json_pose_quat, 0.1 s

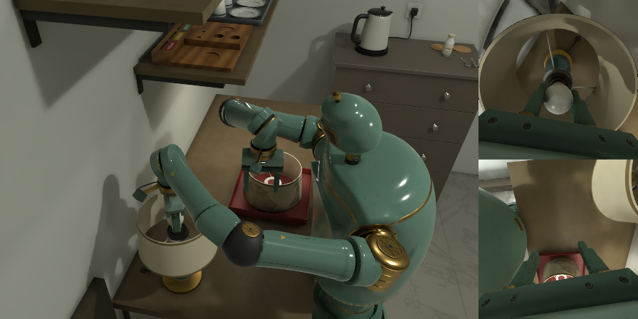R 325 -56 316, 0 0 -100, 99 -11 0, 70. L 566 10 258, 0 0 -100, 18 -98 0, 43. Base. Camera 450 787 1083, -6 -78 -62, -100 6 1
{"right": {"position": [0.325, -0.056, 0.316], "rotation": [0.002, -0.745, -0.667, 0.001], "gripper": 0.070}, "left": {"position": [0.566, 0.010, 0.258], "rotation": [0.002, 0.996, 0.088, 0.000], "gripper": 0.043}, "base": [0.000, 0.000, 0.000]}

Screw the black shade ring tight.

{"left": {"position": [0.565, 0.009, 0.254], "rotation": [0.002, 0.989, -0.148, 0.000], "gripper": 0.036}, "base": [0.000, 0.000, -0.001]}
